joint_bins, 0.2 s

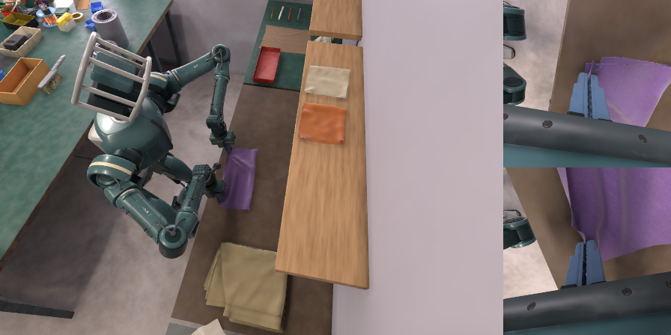R joints 88 36 -105 127 65 -79 4, 365 -100 804, 23 0 -97, 97 3 23, 2. L joints 105 43 -125 134 67 -66 7, 351 161 803, 22 1 -98, 98 3 22, 2. Torso joints 311. Base. Camera 598 -609 1929, -9 52 -85, 99 17 0

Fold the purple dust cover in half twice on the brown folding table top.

127 129 130 124 138 130 122 51 129 128 129 124 139 128 120 51 128 128 128 128
